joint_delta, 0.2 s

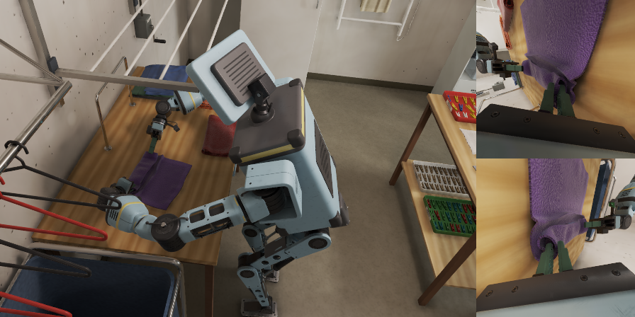R joints 99 46 -86 76 137 -51 173, 599 -167 823, 10 83 -55, -22 56 80, 10. L joints 98 25 -80 59 128 -61 172, 619 54 818, -6 -82 -57, 34 52 -78, 8. Torso joints 372. Base. Camera 127 1046 1994, 4 -73 -69, -99 -12 6

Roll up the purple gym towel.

R500498500499499501501495 L498496500496499501499495
